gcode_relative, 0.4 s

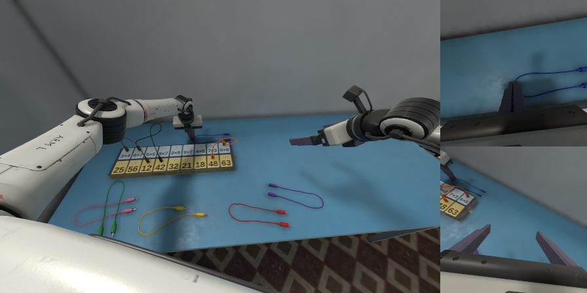R 594 -201 227, 61 24 -76, 54 -82 18, 128. L 673 310 15, 24 8 -97, 32 -95 0, 2. Base. Head 14 48. Camera 146 19 589, 65 16 -74, 24 -97 0

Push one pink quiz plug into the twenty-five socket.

T2 G91 G1 X0.0 Y-0.2 Z11.5 A0.0 B0.0 C0.0 S0.4
